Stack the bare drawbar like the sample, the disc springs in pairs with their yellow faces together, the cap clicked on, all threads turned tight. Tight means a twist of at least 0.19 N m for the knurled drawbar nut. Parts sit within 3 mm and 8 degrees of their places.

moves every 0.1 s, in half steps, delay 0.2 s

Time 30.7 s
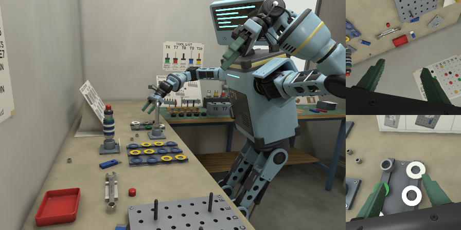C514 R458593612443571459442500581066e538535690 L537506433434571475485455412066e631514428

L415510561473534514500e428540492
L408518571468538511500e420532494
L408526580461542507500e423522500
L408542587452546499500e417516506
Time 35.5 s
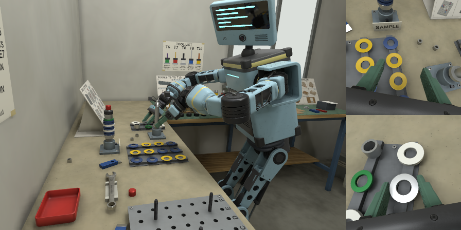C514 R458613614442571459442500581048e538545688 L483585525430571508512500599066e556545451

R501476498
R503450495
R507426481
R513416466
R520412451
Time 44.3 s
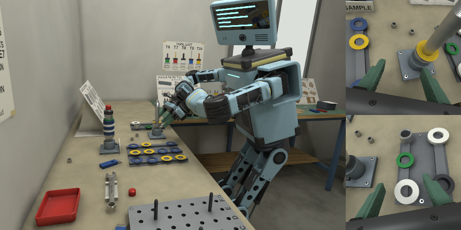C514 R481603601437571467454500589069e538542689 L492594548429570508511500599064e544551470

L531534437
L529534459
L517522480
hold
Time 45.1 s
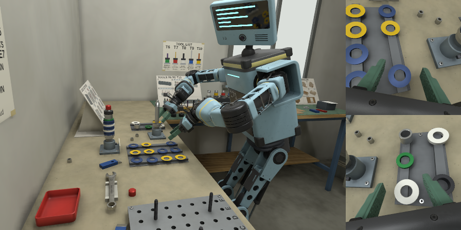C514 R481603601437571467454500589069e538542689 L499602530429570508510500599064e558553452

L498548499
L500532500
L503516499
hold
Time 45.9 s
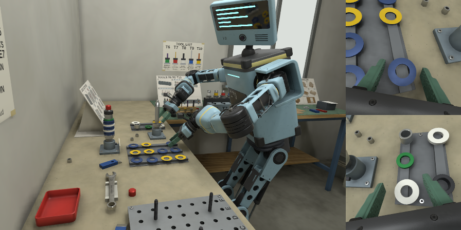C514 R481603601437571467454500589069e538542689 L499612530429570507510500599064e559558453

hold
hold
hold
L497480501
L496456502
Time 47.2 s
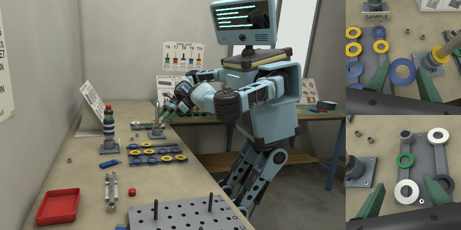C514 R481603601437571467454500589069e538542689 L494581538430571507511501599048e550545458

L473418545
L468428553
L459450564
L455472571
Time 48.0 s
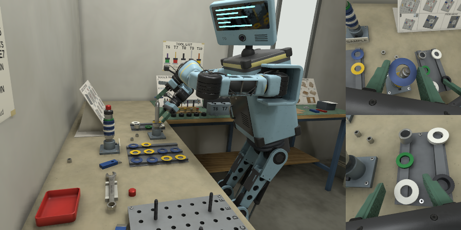C514 R481603601437571467454500589069e538542689 L481558560430571507511500599048e536529481

hold
hold
L501522498
L501540498
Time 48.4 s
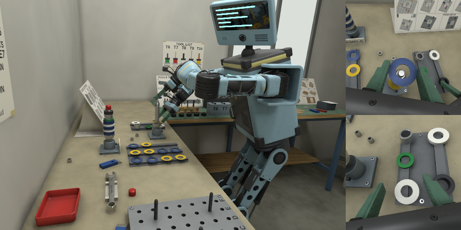C514 R481603601437571467454500589069e538542689 L479559563429570508511500599048e535530484

L501536498
L501520498
L500514500
L500516500
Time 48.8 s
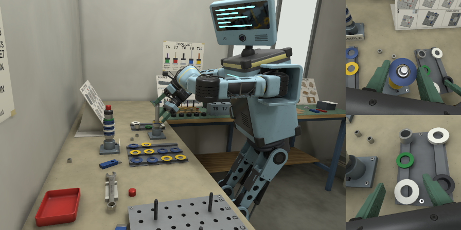C514 R481603601437571467454500589069e538542689 L479565563429570508511500599048e535533484

L500524500
L500530500
L500536500
L500542500
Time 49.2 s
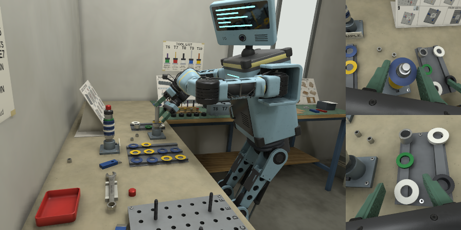C514 R481603601437571467454500589069e538542689 L479570563429570508511500599048e535536484

L500544500
L500542500
L503544499
L502544501
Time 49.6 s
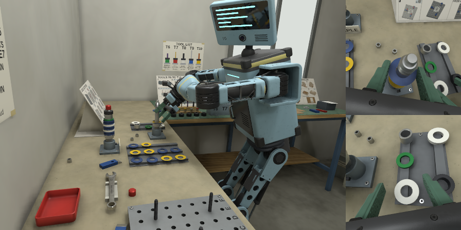C514 R481603601437571467454500589069e538542689 L479579563429570508511500599047e536540484

L500544500
L500542500
L501530498
L503518499500500500517
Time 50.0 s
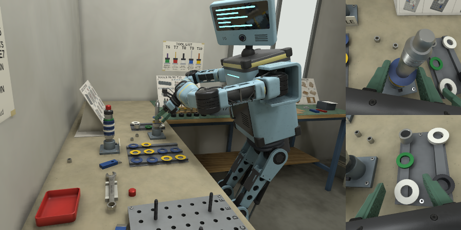C514 R481603601437571467454500589069e538542689 L479588563429570507511500599047e536546484

hold
hold
L500500500
hold
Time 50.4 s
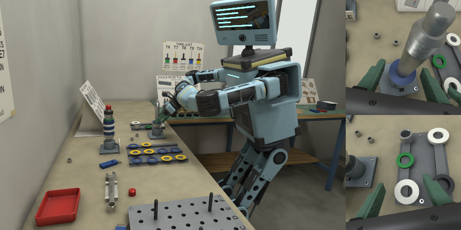C514 R481603601437571467454500589069e538542689 L479592563429570508511500599065e537548484

hold
L523496497
L548494489
L561500464
L560508438
L532516416
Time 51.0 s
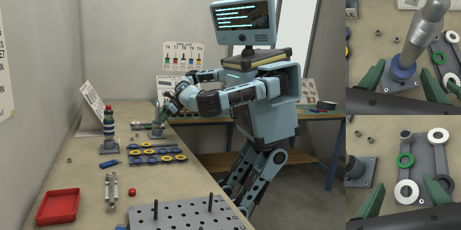C514 R481603601437571467454500589069e538542689 L484591562429570508511500599064e538548482

L496526402
L464530404
L442528414
L425526422
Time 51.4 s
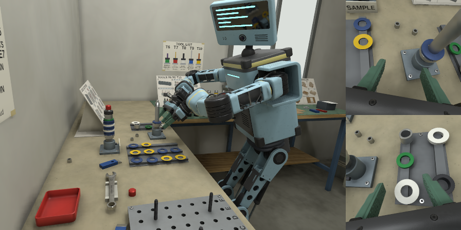C514 R481603601437571467454500589069e538542689 L491594545429570508511500599064e546549466

L420524431e512486479
L429518443
L444512457
L469508477
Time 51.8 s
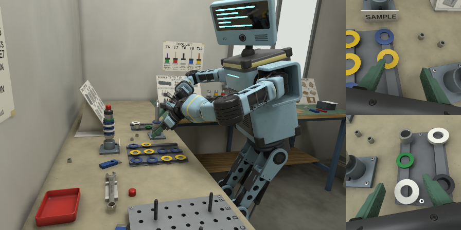C514 R481603601437571467454500589069e538542689 L478600529429570507510500599064e552547457

L491500492
hold
hold
L499524502
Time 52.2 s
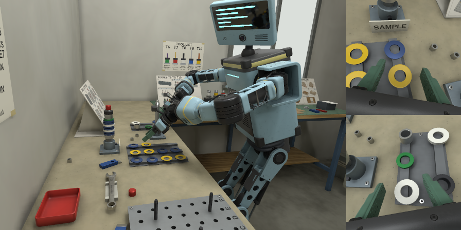C514 R481603601437571467454500589069e538542689 L468602522429570508511500599064e552547457

L499548502
L500548500
L500530500
L502514501
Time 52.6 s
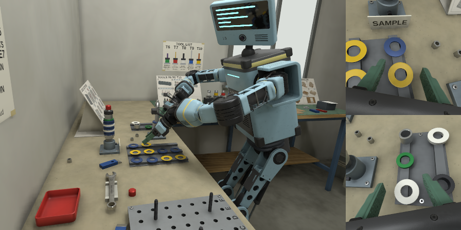C514 R481603601437571467454500589069e538542689 L468607522429570507510500599064e552549458

L502504501
hold
L500500500498500499470
hold
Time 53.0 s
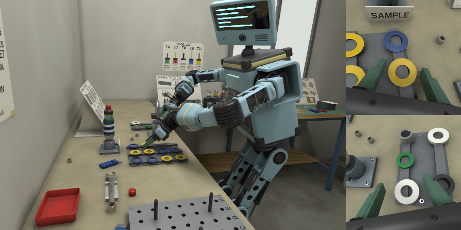C514 R481603601437571467454500589069e538542689 L468611522429570508510500599064e552552458

hold
hold
hold
hold
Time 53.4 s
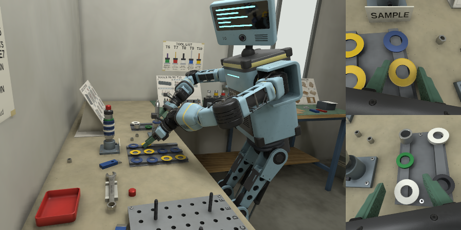C514 R481603601437571467454500589069e538542689 L468611522430571507510500599048e552552459

L500478500
L500450500
L501424503
L505408508
L513400517
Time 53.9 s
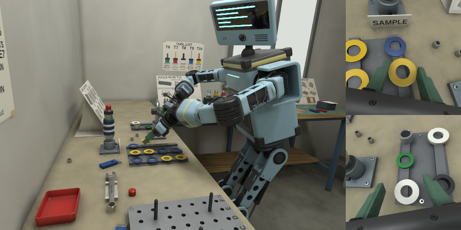C514 R481603601437571467454500589069e538542689 L468604522430571507510500599048e552549458

L521402527
L529406536
L534410544502500501500
L535412547
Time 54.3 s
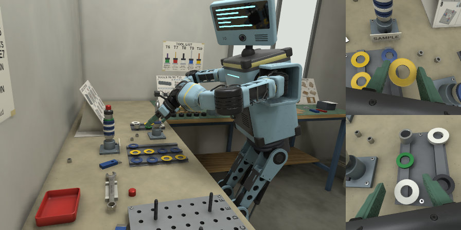C514 R481603601437571467454500589069e538542689 L472583526430571507511501599048e550539456

L533414550e478448529
L526422565
L518438579
L505466592
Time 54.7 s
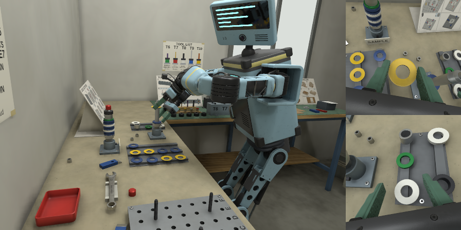C514 R481603601437571467454500589069e538542689 L480563537429570507511500599048e547529460

L491486597
L485502584
L486508562
L492508533
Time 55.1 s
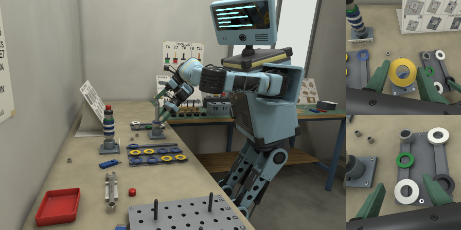C514 R481603601437571467454500589069e538542689 L480557557430571507511500599048e538523476

hold
hold
hold
L503520499
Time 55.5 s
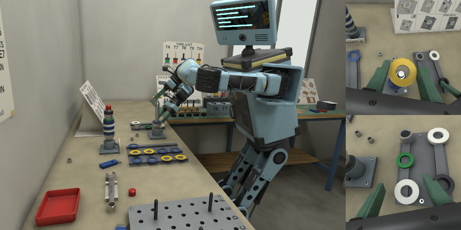C514 R481603601437571467454500589069e538542689 L478558563429570507511500599048e535524484

L503540499
L501536498
L500520500
L500512500
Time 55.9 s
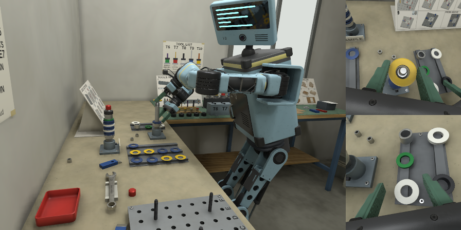C514 R481603601437571467454500589069e538542689 L479564563429570507511500599048e535527484

L500514500
L500522500
L500532500
L500538500
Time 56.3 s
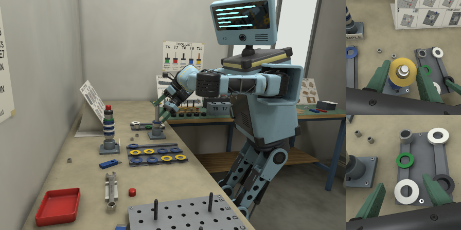C514 R481603601437571467454500589069e538542689 L479567563429570508511500599047e535529483

L500542500
L501542498
L503544499
L503544499
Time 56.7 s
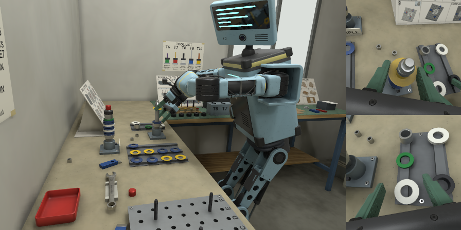C514 R481603601437571467454500589069e538542689 L478574563429570508511500599047e535533484

L503544499
L503542499
L503542499
L503532499
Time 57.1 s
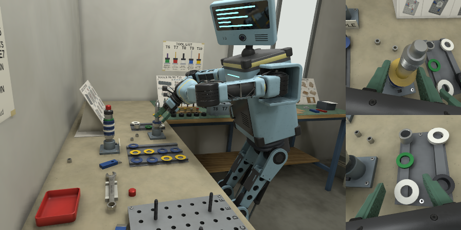C514 R481603601437571467454500589069e538542689 L478585563429570508511500599047e535539484

L503518499499500497517
L503506499
hold
L500500500500500500500
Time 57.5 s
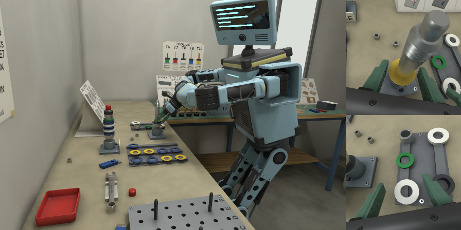C514 R481603601437571467454500589069e538542689 L479591563430571507511500599061e536542485

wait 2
L521496496
L543494491e504492481
L558496474
L561504453
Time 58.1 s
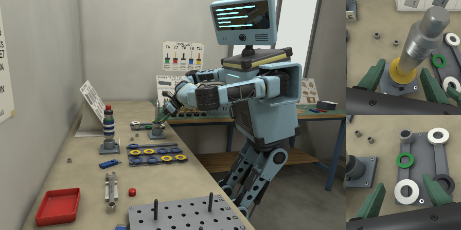C514 R481603601437571467454500589069e538542689 L479591563430571507511500599064e536543484

L539516428
L509524415
L477526414
L454524421
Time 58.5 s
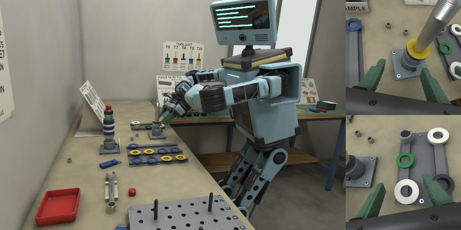C514 R481603601437571467454500589069e538542689 L492592553429570507511500599064e540542473

L436520431
L425518439
L418516446
L418516451
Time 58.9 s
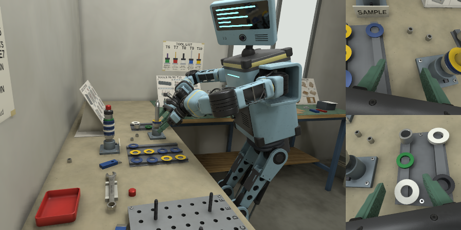C514 R481603601437571467454500589069e538542689 L483597535430571508511500599064e548542461

L415514451
L416512454
L429510462
L448508471
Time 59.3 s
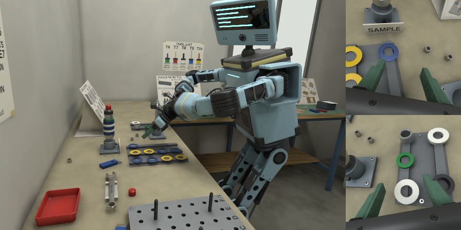C514 R481603601437571467454500589069e538542689 L465600524430571508511500599064e548542460

L472504485
L491500495
hold
hold
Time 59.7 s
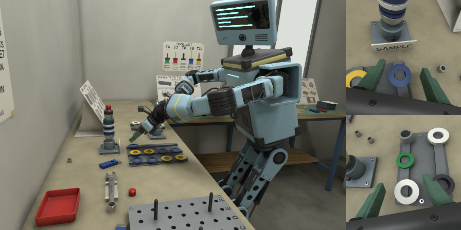C514 R481603601437571467454500589069e538542689 L453602517430571508511500599064e546542463

L500526500
L499548502
L501548503
L502530501
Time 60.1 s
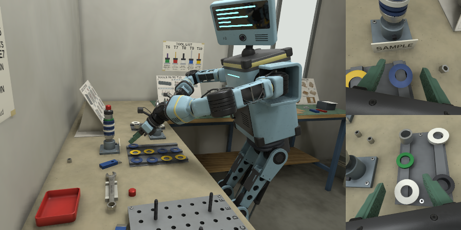C514 R481603601437571467454500589069e538542689 L453606517430571508511500599064e546543463

L502516501
L500504500
hold
L501500498500500500471
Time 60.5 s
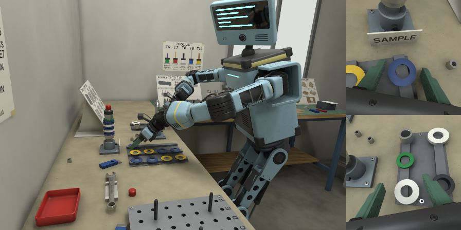C514 R481603601437571467454500589069e538542689 L453611518430571508511500599064e546547465

hold
L500500500
hold
hold
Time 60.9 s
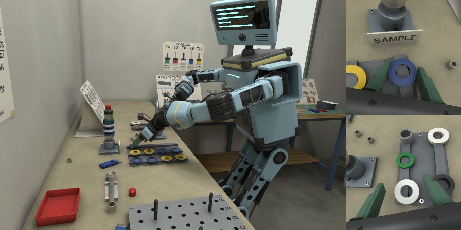C514 R481603601437571467454500589069e538542689 L453611517429570508511500599049e546547465

hold
L500476500
L500448500e496464491
L500420504
L506404513
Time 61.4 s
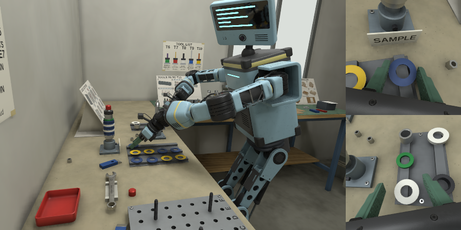C514 R481603601437571467454500589069e538542689 L453610518430571508511500599048e546546465

L512396526
L521400538
L528406550
L531410558
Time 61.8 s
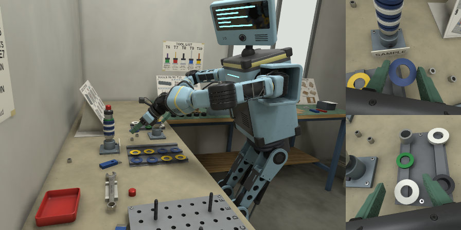C514 R481603601437571467454500589069e538542689 L454590520429570508511500599048e546535462

L533414562
L534416564
L540428573e483452536
L547442582
